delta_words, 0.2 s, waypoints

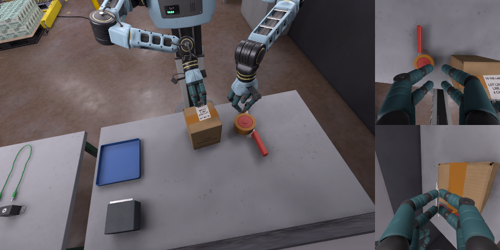R -11 551 446, 19 70 -69, -19 71 68, 0, tips 19 -5 129, 19 8 132, -19 7 131, -19 -6 131. L 154 550 417, 3 99 -10, -96 0 -27, 14, tips 19 15 131, 19 -15 131, -19 -16 131, -19 15 131. Base. Camera 817, -10 85 52, 99 11 0

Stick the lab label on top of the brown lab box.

R left 2 down 37 away 3t500503499i500494497m500496498r500503498 L left 6 down 7 near 2 cw 1 open 1t500500500i500500500m500500500r500500500 B499501499
